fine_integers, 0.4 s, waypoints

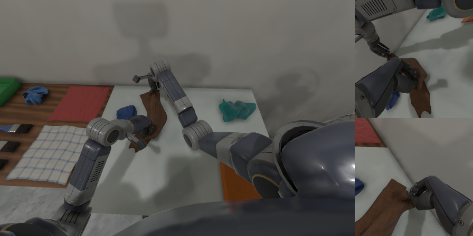R 668 -57 888, 1 0 -100, 99 13 2, 0, tips 17 51 119, 25 57 125, 4 54 123, -13 51 122, -28 52 110. L 396 33 890, 1 -1 -100, -69 72 -2, 0, tips 15 -45 121, 21 -57 125, 4 -55 125, -13 -50 122, -28 -53 109. Base. Head -17 57. Camera 101 -20 1431, 52 -16 -84, -29 -96 0
66832,-5702,88837,20623,23588,207,0,1703,5066,11936,2509,5691,12525,396,5361,12349,-1258,5083,12177,-2803,5236,10963,39551,3344,88963,-11694,29123,-242,0,1511,-4516,12149,2136,-5710,12520,396,-5472,12480,-1287,-5042,12156,-2806,-5274,10940,0,0,0,-2979,9938

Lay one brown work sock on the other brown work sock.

68190,-2197,85841,20629,23580,246,0,1864,6797,10954,2028,3999,11812,450,4778,12035,-1259,5076,12178,-2795,5232,10963,40730,6925,85950,-11691,29117,-210,0,1907,-6868,10917,1980,-3898,11717,448,-4765,12112,-1287,-5035,12157,-2788,-5355,10941,7,18,-3,-2973,9939
